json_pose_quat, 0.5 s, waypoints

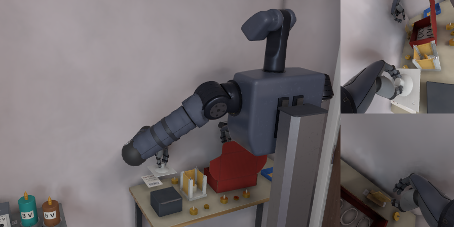R 605 -176 952, -2 -14 -99, 100 8 -4, 17, tips 15 31 125, 24 63 125, 6 63 125, -10 40 66, -21 39 60. L 498 254 956, 0 0 -100, -64 77 0, 19, tips 14 -30 124, 23 -63 125, 7 -64 125, -10 -43 56, -22 -42 51. Camera -878 737 1721, 88 -34 -33, -36 -93 0
{"right": {"position": [0.605, -0.176, 0.952], "rotation": [0.039, 0.675, 0.734, -0.060], "gripper": 0.017, "thumb": [0.015, 0.031, 0.125], "index": [0.024, 0.063, 0.125], "middle": [0.006, 0.063, 0.125], "ring": [-0.010, 0.040, 0.066], "little": [-0.021, 0.039, 0.060]}, "left": {"position": [0.498, 0.254, 0.956], "rotation": [0.000, -0.340, 0.940, -0.001], "gripper": 0.019, "thumb": [0.014, -0.030, 0.124], "index": [0.023, -0.063, 0.125], "middle": [0.007, -0.064, 0.125], "ring": [-0.010, -0.043, 0.056], "little": [-0.022, -0.042, 0.051]}}

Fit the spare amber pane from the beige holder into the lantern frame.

{"right": {"position": [0.606, -0.175, 0.896], "rotation": [0.038, 0.680, 0.730, -0.060], "index": [0.024, 0.062, 0.126]}, "left": {"position": [0.498, 0.255, 0.956], "gripper": 0.005, "thumb": [0.016, -0.040, 0.121], "index": [0.022, -0.057, 0.124], "middle": [0.006, -0.059, 0.123], "little": [-0.021, -0.041, 0.052]}}
